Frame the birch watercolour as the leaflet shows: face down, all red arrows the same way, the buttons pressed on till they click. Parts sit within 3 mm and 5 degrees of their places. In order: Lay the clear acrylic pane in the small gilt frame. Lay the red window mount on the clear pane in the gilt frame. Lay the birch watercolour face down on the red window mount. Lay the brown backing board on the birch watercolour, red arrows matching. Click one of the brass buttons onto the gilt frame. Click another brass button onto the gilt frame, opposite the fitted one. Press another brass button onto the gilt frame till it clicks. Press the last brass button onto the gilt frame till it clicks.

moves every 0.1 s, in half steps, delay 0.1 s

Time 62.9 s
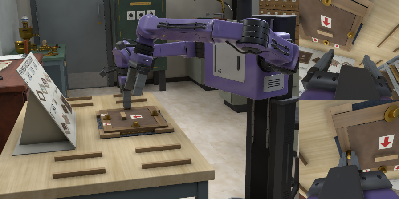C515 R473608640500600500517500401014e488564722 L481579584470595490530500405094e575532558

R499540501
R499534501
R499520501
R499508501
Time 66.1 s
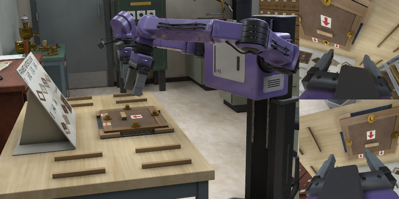C515 R473580640500600500516500401094e489547720 L481579584471595490530500405094e575532558

hold
hold
hold
hold
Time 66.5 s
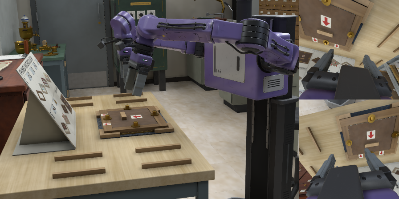C515 R473580640500600500516500401094e489547720 L481579584471595490530500405094e575532558

done
